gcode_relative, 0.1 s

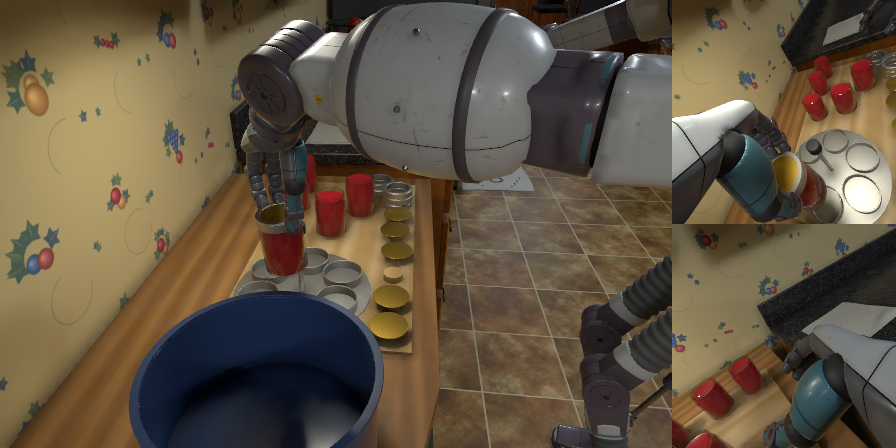R 667 -11 124, 41 70 -58, 86 -51 0, 78, tips 21 9 153, 29 107 154, 6 107 154. L 647 545 219, 2 -1 -100, -80 60 -2, 58, tips 21 -18 153, 34 -94 154, 9 -97 155. Base. Camera 312 1083 551, 36 -79 -50, -92 -40 -4

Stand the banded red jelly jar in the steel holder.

T1 G91 G1 X0.0 Y0.0 Z0.0 A0.0 B0.0 C0.0 S77.4
T2 G91 G1 X0.1 Y0.5 Z-18.9 A-0.1 B0.0 C0.1 S42.4
T2 M100 (thumb) 1.2 0.0 0.0
